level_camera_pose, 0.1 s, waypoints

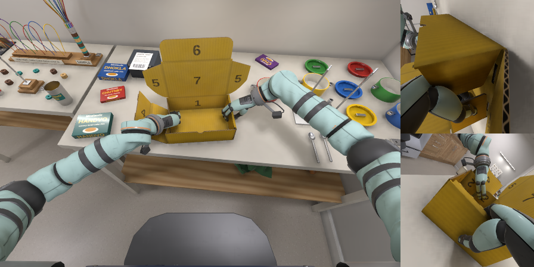R 118 527 394, -20 98 0, -98 -20 -2, 4, tips 13 39 103, 18 54 104, 4 56 104. L -111 520 399, -19 61 77, -97 -1 -23, 0, tips 10 -32 104, 18 -41 105, 3 -43 105. Base. Head 0 52. Camera 552, 0 85 53, 100 0 0
R529632348480598500402480498004t500500500i500500500m500500500 L472630350481561577403499477000t500500500i500500500m500500500 B500500500 E500500

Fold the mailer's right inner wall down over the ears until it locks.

R530637348480598500402480498000t502514493i500492498m500497499 L473630350481561577403499477000t505470484i497520489m501507496
